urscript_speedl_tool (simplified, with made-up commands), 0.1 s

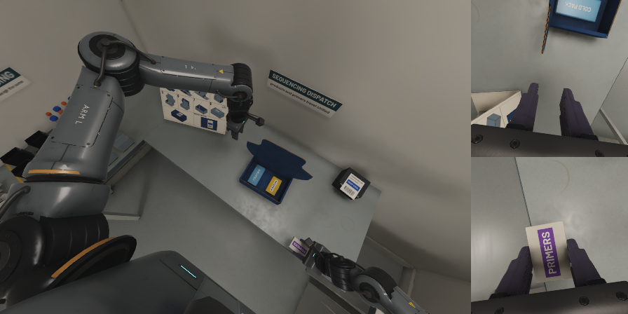R 282 779 -103, -24 95 20, 62 0 78, 49. L 9 612 369, 0 100 0, -51 0 -86, 32. Base. Camera 1664, 0 92 39, 100 0 0

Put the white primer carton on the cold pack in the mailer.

right: speedl(in_tool([0.223, 0.084, -0.052, -0.26, 0.00, 0.77]), a=5)
right: rq_move(125)
left: speedl(in_tool([0.000, 0.000, 0.000, 0.00, 0.00, 0.00]), a=5)
left: rq_move(167)
set_base([0.000, 0.000, 0.00])
